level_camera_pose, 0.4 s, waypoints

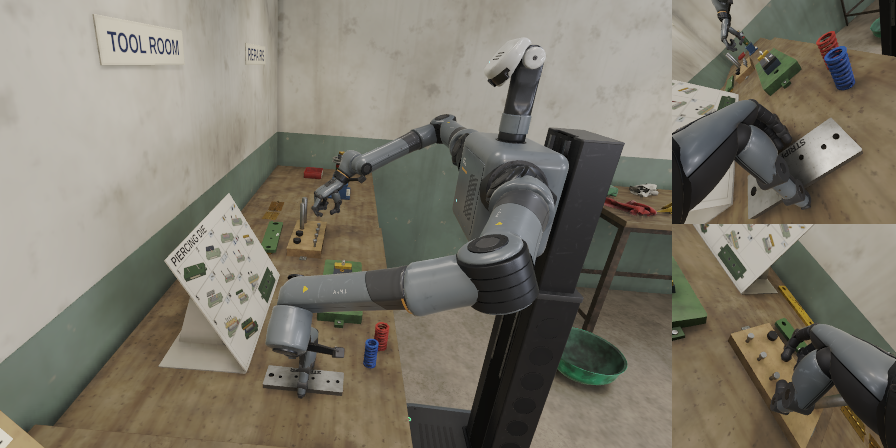R -6 519 1342, 0 100 0, -92 0 -39, 17, tips 17 23 107, 26 70 109, 6 43 75, -13 41 66. L -27 618 671, 1 100 7, -8 7 -99, 64, tips 17 17 120, 25 -64 125, 6 -64 125, -13 -40 67. Base. Camera 633, 2 38 92, 100 -6 0
R499630586500600500408500461017t500500500i500500500m500500500r500500500 L493655418501600507492507401064t500500500i500500500m500500500r500500500 B500500500

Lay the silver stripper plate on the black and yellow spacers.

Rt500499500i500499500 L493656417501600507492507401049t501492503m500499500
